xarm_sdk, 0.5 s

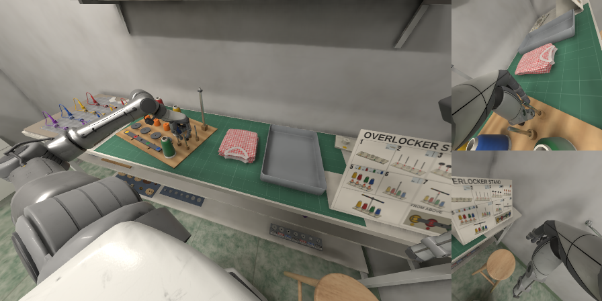R 349 -161 323, 0 0 -100, 54 -84 0, 104, tips 9 -10 133, 25 112 135, 7 113 135, -11 113 131. L 436 566 91, 4 -2 -100, -88 47 -5, 5, tips 16 -36 134, 17 -66 135, 7 -47 80, -11 -44 72. Base. Camera 117 53 553, 56 45 -70, 62 -78 0
right.set_servo_cartesian([349.0, -161.0, 322.8, 179.9, -0.1, 32.6])
right.set_gripper_position(850)
right.move_thumb(8.8, -10.0, 133.1)
right.move_index(24.9, 112.3, 134.9)
right.move_middle(6.5, 112.7, 135.3)
right.move_ring(-11.4, 113.1, 131.3)
left.set_servo_cartesian([436.1, 565.9, 91.2, -177.4, 0.1, -118.1])
left.set_gripper_position(38)
left.move_thumb(16.1, -35.7, 134.4)
left.move_index(16.7, -66.2, 135.5)
left.move_middle(6.8, -46.9, 80.4)
left.move_ring(-11.2, -43.8, 71.7)
base.move(0.0, 0.0, 0.0)

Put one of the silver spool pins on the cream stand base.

right.set_servo_cartesian([348.8, -161.2, 322.8, 179.9, -0.1, 32.7])
right.move_thumb(8.8, -9.9, 133.1)
right.move_index(24.9, 112.2, 134.9)
right.move_middle(6.5, 112.7, 135.4)
right.move_ring(-11.4, 113.0, 131.4)
left.set_servo_cartesian([436.1, 566.0, 91.3, -177.4, 0.1, -118.1])
left.set_gripper_position(0)
left.move_thumb(17.0, -42.3, 134.4)
left.move_index(17.7, -58.1, 135.6)
left.move_middle(6.7, -46.4, 80.1)
left.move_ring(-11.2, -43.8, 71.8)
base.move(0.2, 0.1, 0.0)
